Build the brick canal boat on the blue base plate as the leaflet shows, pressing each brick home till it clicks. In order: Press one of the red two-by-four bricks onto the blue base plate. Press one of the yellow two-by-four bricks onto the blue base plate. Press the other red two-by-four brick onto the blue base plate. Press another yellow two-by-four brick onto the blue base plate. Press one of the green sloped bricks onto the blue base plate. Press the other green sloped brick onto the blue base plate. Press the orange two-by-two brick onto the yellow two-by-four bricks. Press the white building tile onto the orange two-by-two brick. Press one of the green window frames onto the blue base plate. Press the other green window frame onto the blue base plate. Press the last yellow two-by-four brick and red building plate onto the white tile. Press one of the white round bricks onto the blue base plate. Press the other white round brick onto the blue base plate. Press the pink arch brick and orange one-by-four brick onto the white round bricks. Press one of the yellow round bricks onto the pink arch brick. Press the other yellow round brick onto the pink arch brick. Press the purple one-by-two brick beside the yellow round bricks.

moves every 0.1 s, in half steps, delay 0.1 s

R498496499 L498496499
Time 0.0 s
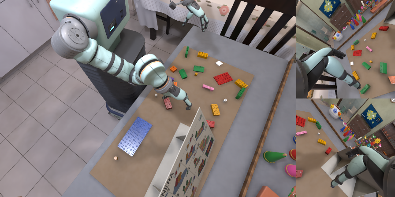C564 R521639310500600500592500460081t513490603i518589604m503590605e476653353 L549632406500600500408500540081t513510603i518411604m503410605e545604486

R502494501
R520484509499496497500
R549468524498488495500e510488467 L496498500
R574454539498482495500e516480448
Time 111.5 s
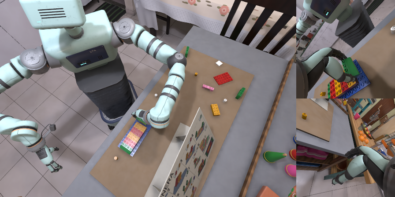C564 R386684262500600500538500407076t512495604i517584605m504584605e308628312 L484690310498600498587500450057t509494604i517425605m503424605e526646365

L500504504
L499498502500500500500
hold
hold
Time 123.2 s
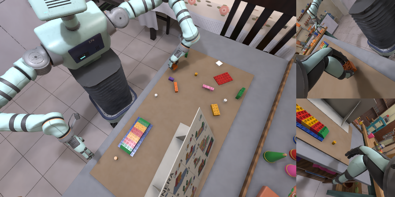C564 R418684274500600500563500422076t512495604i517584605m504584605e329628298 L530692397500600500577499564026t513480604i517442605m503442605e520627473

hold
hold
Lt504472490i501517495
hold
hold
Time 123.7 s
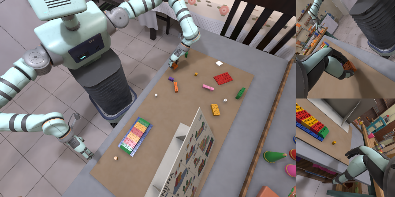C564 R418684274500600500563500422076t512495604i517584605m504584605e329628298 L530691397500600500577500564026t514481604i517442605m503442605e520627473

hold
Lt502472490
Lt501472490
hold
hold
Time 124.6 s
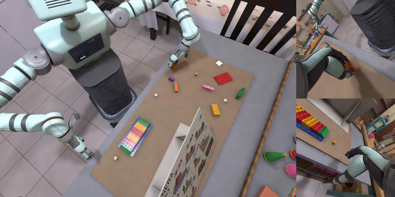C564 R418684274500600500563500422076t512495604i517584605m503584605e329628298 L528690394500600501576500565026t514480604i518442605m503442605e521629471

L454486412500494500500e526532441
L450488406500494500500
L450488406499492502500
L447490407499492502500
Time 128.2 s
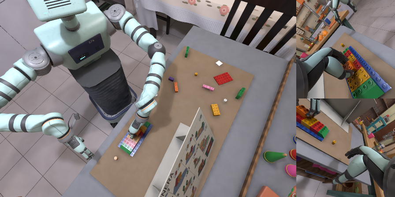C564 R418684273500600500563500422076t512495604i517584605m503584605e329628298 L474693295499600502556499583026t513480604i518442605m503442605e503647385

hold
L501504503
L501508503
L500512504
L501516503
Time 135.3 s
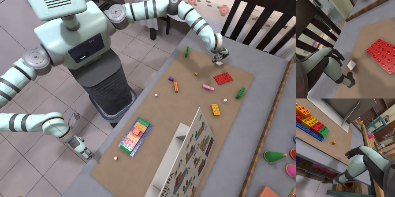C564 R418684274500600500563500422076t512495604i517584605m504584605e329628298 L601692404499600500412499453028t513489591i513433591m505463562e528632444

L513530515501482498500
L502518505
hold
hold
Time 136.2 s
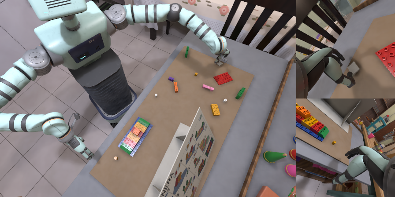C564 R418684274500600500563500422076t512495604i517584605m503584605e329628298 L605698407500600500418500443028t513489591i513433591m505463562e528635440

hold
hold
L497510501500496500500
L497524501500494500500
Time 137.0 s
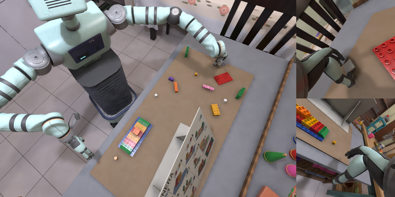C564 R418684274500600500563500422076t512495604i517584605m504584605e329628298 L604704406500600500419500441028t513489591i513433591m505463562e528639438

hold
hold
hold
Lt501494499i501505500
hold
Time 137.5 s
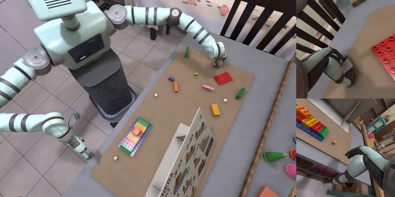C564 R418684274500600500563500422076t512495604i517584605m504584605e329628298 L604705406500600500419500441026t513487591i513434591m505463562e528639437

Li500505500
Lt500498500i500505500
Li500505500
Lt500499500i501505500
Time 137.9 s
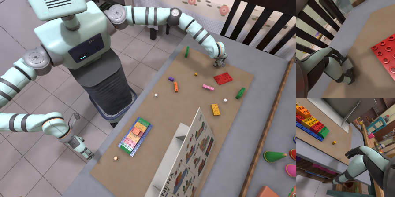C564 R418684274500600500563500422076t512495604i517584605m503584605e329628298 L604705406500600500419500441018t514483590i514441591m505463562e528639438

Lt500497500i500499500
Lt500499500i500501500
Lt500497499i500503498m500500498
Lt500498499m500500497
Lt501497499i501505499
L497492503m500500497
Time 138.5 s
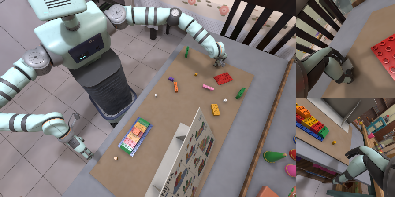C564 R418684274500600500563500422076t512495604i517584605m504584605e329628298 L604705406500600500419500441016t514481590i514441591m505463559e528639438

L497484501t500496499i501506499
L499476502t500495499i501507498m500500497
L497466501t500494498i501508497
L497460501
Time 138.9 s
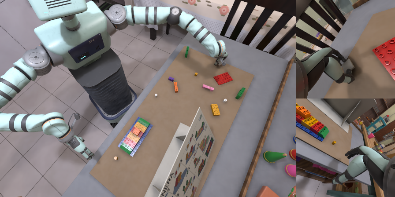C564 R418684274500600500563500422076t512495604i517584605m504584605e329628298 L604701406500600500419500441016t514481591i514442592m505463556e528637439

L497466503m500500498
hold
L497492501
Lm500499498
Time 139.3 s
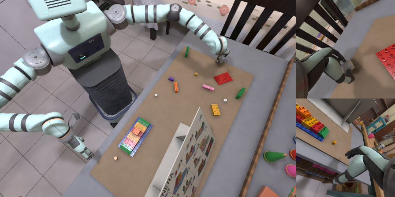C564 R418684274500600500563500422076t512495604i517584605m504584605e329628298 L604697406500600500419500441016t514481591i514442592m505463554e528635440

hold
L486494492500502500500
L469488476500506500500
L448484460500512500500e499478508
L430482445500518500500
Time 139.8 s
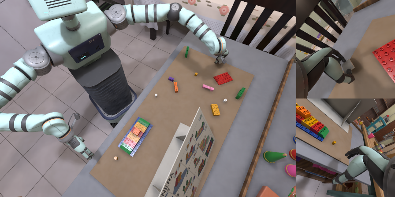C564 R418684274500600500563500422076t512495604i517584605m504584605e329628298 L600696402500600500417500444017t514481591i514442592m505462553e528632442

L421484437500520500500
L418488433499520502500
L419490432499520502500
L419488432497520501500
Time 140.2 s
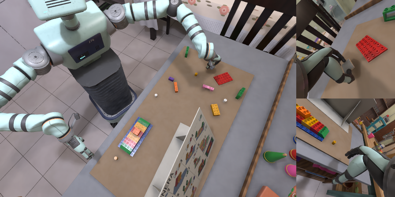C564 R418684274500600500563500422076t512495604i517584605m504584605e329628298 L583693389500600500410500457017t514481591i514442592m505462553e528628443

L419488432497520501500
L418490433499522502500e500492465
L418490433499522502500
L418490433500522500500
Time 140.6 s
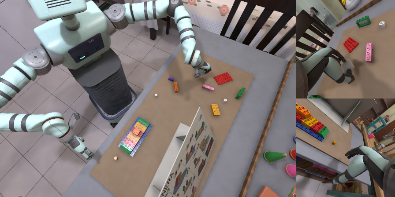C564 R418684274500600500563500422076t512495604i517584605m504584605e329628298 L565691373500600499404500472017t514481591i514442592m505462553e527626438

L420490432500522500500
L420492432499522502500
L420490434499522502500
L420490434499522502500
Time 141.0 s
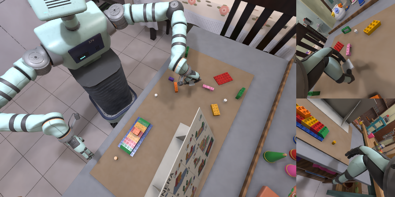C564 R418684274500600500563500422076t512495604i517584605m504584605e329628298 L548690358500600499401500488017t514481591i514442592m505462553e526626428

L420492434497520501500
L420490434497522501500
L422490435499522502500
L422490435500522500500
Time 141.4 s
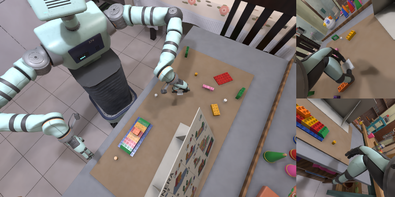C564 R418684273500600500563500422076t512495604i517584605m504584605e329628298 L530688343499600498400499505017t514481591i514442592m505462553e523627415

L420490434498522499500
L420490434497522501500
L422490435497522501500
L422490435499522502500
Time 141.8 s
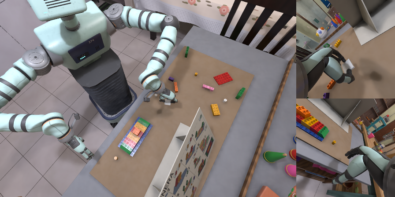C564 R418684273500600500563500422076t512495604i517584605m503584605e329628298 L513687328499600498402500521017t514481591i514442592m505462553e517628401

L422488435499522502500
L422490435497520501500
L422490435497520501500
L422490435498522499500t499493497
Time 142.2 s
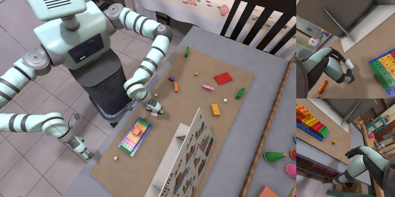C564 R418684273500600500563500422076t512495604i517584605m504584605e329628298 L495685313498600498407499537017t514481591i514442592m505462553e507629387

L422492435498522499500
L423496436497522501500
L439508449497520501500
L465524471497514501500
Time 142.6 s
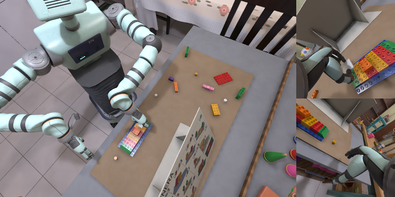C564 R418684273500600500563500422076t512495604i517584605m504584605e329628298 L478685298498600499414499551016t514481591i514442592m505462553e494632376

L487526490
L498512499497502501500
hold
L500496504
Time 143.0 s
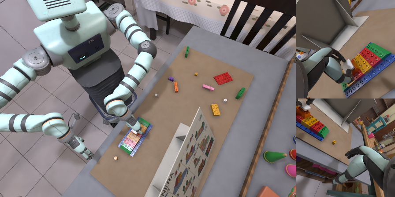C564 R418684273500600500563500422076t512495604i517584605m504584605e329628298 L475689295497600498417499555016t514481591i514442592m505462553e492635375

hold
L501498503498498499500
L506502501494496499500
L506506501
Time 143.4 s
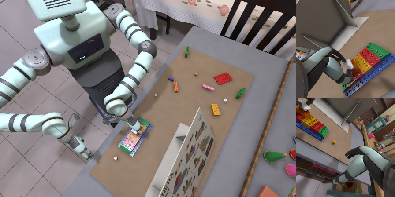C564 R418684273500600500563500422076t512495604i517584605m504584605e329628298 L475690295497600496416500555016t514481591i514442592m505462553e493635376

L503506503497498501500
L500506504
L498508504
L499506502
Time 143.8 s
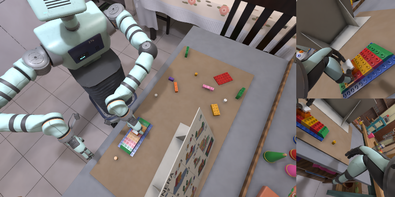C564 R418684273500600500563500422076t512495604i517584605m503584605e329628298 L475692295497600494416500554016t514481591i514442592m505462553e493637376

hold
hold
hold
L501504503
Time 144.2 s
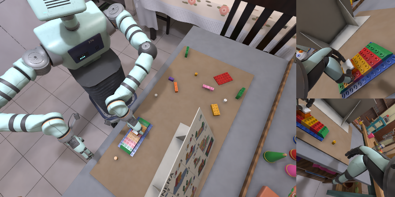C564 R418684273500600500563500422076t512495604i517584605m504584605e329628298 L475692295497600494415500553016t514481591i514442592m505462553e493637376

L501510503
L501514503
L501516503
L501514503
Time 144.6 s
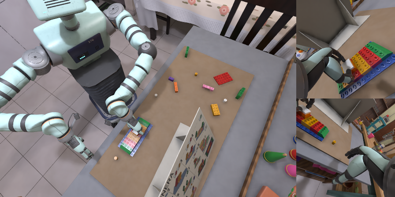C564 R418684274500600500563500422076t512495604i517584605m504584605e329628298 L475694295497600494415501553017t514481590i514441591m505462553e493638376

hold
hold
L501506503500500500500t500496499i501507499
L501502503t500499500i500502500
L500498504t500501500i500499500
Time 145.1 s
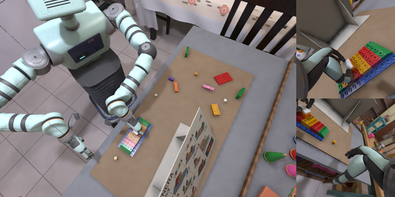C564 R418684273500600500563500422076t512495604i517584605m504584605e330628298 L475694295497600494416501553017t514481590i514441591m505462553e493638376

Lt500502500
L500496504t500503500i500498500
L498494504t499503500i499497500
L498488504t499505500i499494500m500500501
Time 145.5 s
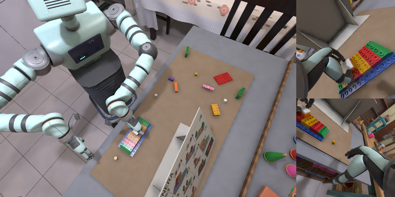C564 R418684273500600500563500422076t512495604i517584605m504584605e329628298 L475694295497600494416501553020t514484590i514439591m505462553e493638376

L498480504t498505501i499493500m500501505
L501470503t499504501m500502506e498480499
L501466503t500503500m500501506
L500478504t501501500m500500505
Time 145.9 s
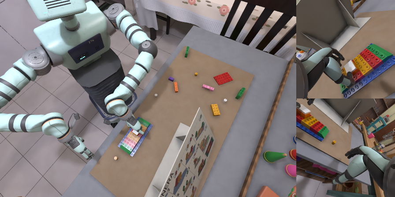C564 R418684273500600500563500422076t512495604i517584605m504584605e329628298 L475689295497600494415501553028t512488591i513433591m505464558e493635376

L498490504
hold
Lm500500501
L501498503
hold
Lt500501501i500499502m500500501
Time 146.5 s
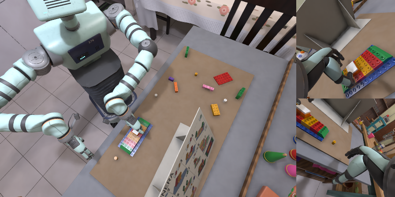C564 R418684273500600500563500422076t512495604i517584605m504584605e329628298 L475688295497600494415501553028t513489591i513432591m505464562e493633376

Lt501504506i500495508m500499510
Lt501510512i502487513m499489529
Lt500517511i503484510m498463539
Lt501517507i504488505m499451531
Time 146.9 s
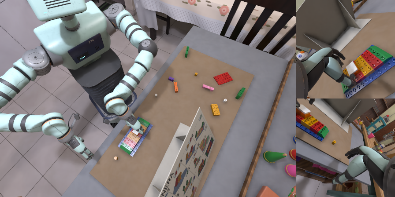C564 R418684273500600500563500422076t512495604i517584605m504584605e329628298 L475688295497600494415501553051t514499602i514418604m504453592e493633376

Li504495501m500463514
Lt499504500i502497500m500479502
Lt498501499m500490499
hold
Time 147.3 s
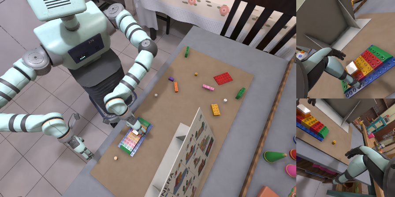C564 R418684273500600500563500422076t512495604i517584605m504584605e329628298 L475688295497600494416501553081t513510604i518411604m504413606e493633376

Lt499501500
L505492513t500491501i500508501m500506500
L518486534500498500500t500485501i500513501m500512500
L535482559500496500500t500485501i500514500m500512500
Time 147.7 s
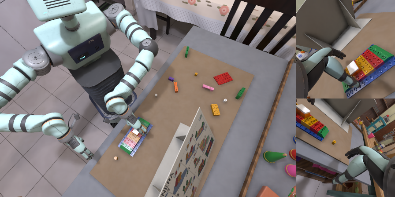C564 R418684273500600500563500422076t512495604i517584605m504584605e329628298 L476687297497600494415501553078t513505604i517416605m504414605e494633377

L548488580501494498500t500488500i500511500m500512500
L555494594503494499500t500494500i500505500m500511500
L558498597502494501500t500496500i500505500m500505500
L558500597503494499500i500501500m500499500
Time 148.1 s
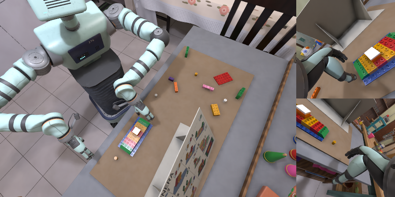C564 R418684273500600500563500422076t512495604i517584605m504584605e329628298 L488685317498600494413501550049t513491604i517429605m504430605e511629392

L558500597504494500500t500494500i500503500m500500499
L558500597504494500500t500499500i500501500m500502500
L558502597503494499500t500498500i500502500m500501500
L557502599502492501500t500502500m500502500
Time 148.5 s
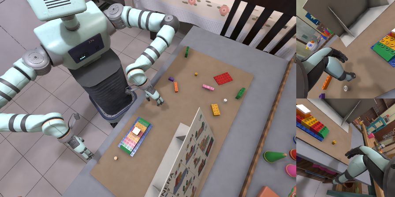C564 R418684273500600500563500422076t512495604i517584605m503584605e329628298 L501686337499600495411501546045t513488604i517431605m504430605e522626411

L557500599502492501500m500502500
L558500597503494499500
L556500597504494500500
L556500597504494500500
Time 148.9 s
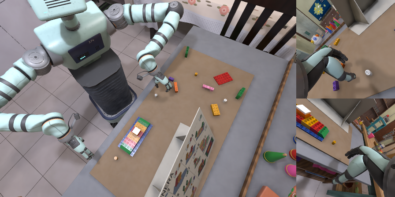C564 R418684274500600500563500422076t512495604i517584605m504584605e329628298 L513687358499600496409501542045t513490604i517432605m504432605e527625435

L556498597503494499500i500499500
L556498597503494499500
L556496597503494499500
L554496596503494499500
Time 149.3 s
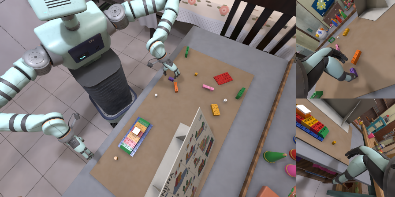C564 R418684274500600500563500422076t512495604i517584605m503584605e329628298 L526687380499600498407500538045t513490604i517431605m504432605e524621459

L554496596503494499500
L555494594502494501500
L554492596502494501500
L554492596503494499500
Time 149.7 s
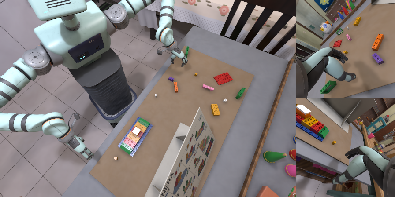C564 R418684274500600500563500422076t512495604i517584605m503584605e329628298 L538686400499600499406500534046t513490604i517431605m504432605e513615480

L554490596501494498500
L554490596501494498500e447482551
L552492595502494501500e453490543
L545498581502494501500
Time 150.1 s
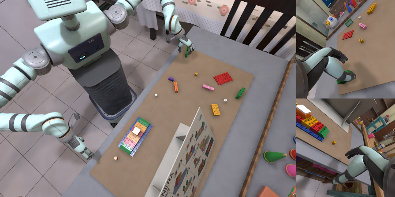C564 R418684274500600500563500422076t512495604i517584605m504584605e329628298 L551685421499600499404500530046t513490604i517431605m504432605e501610492

L531514555
L515520531
L503510512
hold
